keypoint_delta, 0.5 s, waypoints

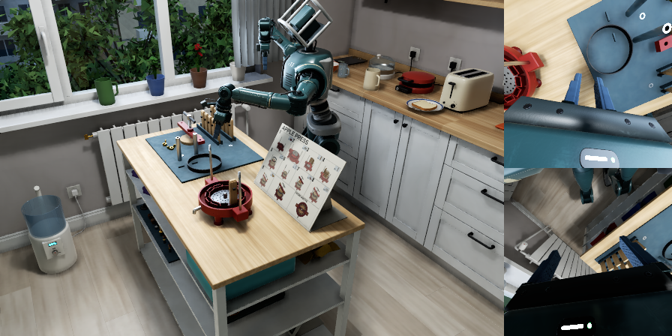R 65 640 2303, 1 100 0, 1 0 -100, 110. L -165 789 1711, -27 96 2, 13 1 99, 25. Base. Camera 1000, 0 49 87, 100 1 0

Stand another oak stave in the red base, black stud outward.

R500500500 L446508681531502515499503525
